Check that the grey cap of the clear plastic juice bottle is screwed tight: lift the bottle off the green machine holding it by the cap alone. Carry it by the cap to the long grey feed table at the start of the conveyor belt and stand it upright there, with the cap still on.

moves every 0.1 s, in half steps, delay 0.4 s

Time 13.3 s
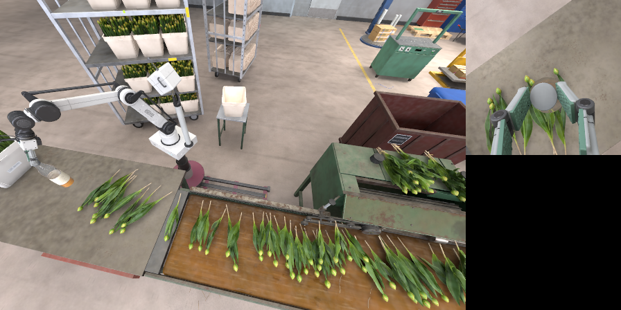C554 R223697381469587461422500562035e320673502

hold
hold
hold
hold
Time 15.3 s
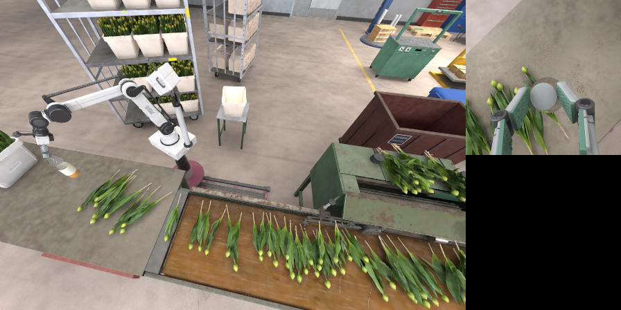C554 R202722412462586466433500575035e322669516

R457614565502512500500
R464620558502512500500
R469622551502512500500
R476620540502510500500
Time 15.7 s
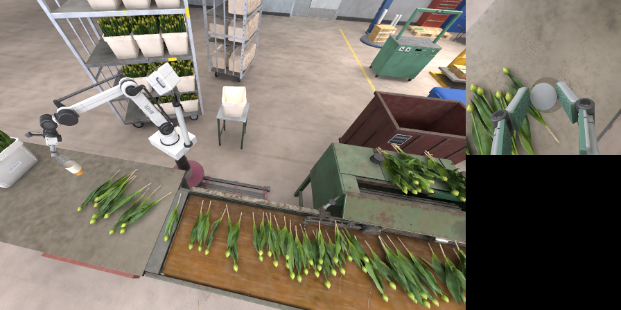C554 R192740427459586470440500580035e320669519

R482610531502508498500
R489594522500506498500
R494578513
R497560507500504500500
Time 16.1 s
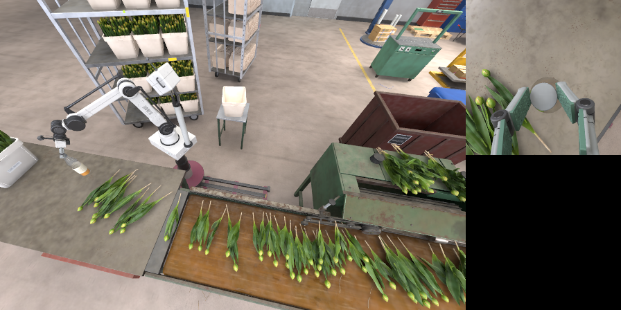C554 R186758436458586472445500583035e316670518

R499544504
R500530502
R500520500
R500514500
